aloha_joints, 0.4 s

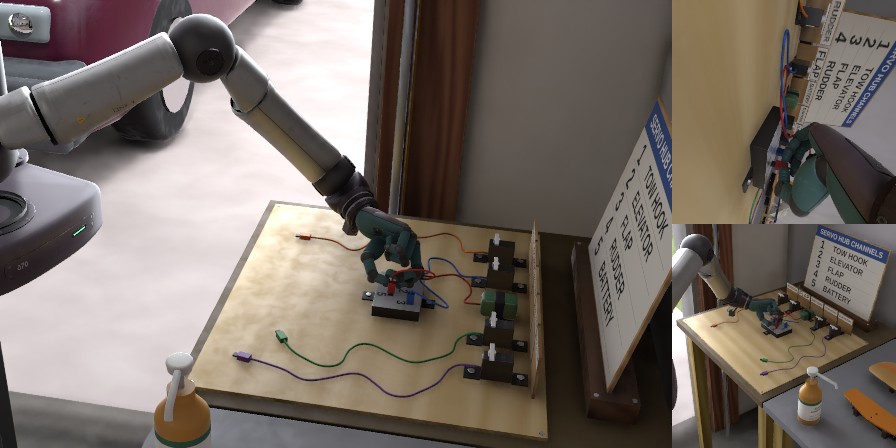R joints -47 70 8 68 91 -73 -115, 583 319 37, 32 -82 -47, 94 34 6, 0, tips 16 36 106, 19 58 109, 5 43 98, -10 41 57, -22 40 51. Torso joints 754. Camera 1027 -842 833, -37 79 -48, 89 45 4
[-0.822, 1.213, 0.136, 1.191, 1.583, -1.281, -2.002, 0.00, 0.016, 0.036, 0.106, 0.019, 0.058, 0.109, 0.005, 0.043, 0.098, -0.010, 0.041, 0.057, -0.022, 0.040, 0.051, 0.754]

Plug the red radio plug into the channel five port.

[-0.823, 1.216, 0.136, 1.191, 1.584, -1.281, -2.002, 0.00, 0.020, 0.056, 0.093, 0.023, 0.038, 0.095, 0.005, 0.038, 0.101, -0.010, 0.041, 0.057, -0.021, 0.040, 0.051, 0.754]
